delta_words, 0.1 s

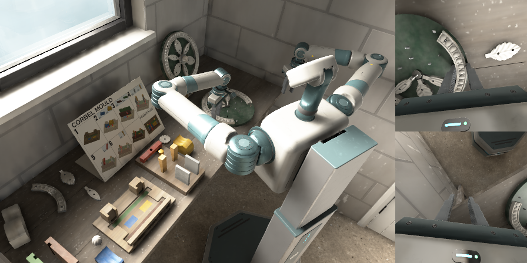R 590 1029 1386, 0 100 0, -97 0 -26, 41. L 172 1086 1195, 0 100 0, -56 0 -83, 30. Base. Camera 1116, 5 71 70, 100 -7 0

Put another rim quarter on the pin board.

R right 0 tipaway 0 L left 1 down 2 tipaway 0 open 11 B500500500
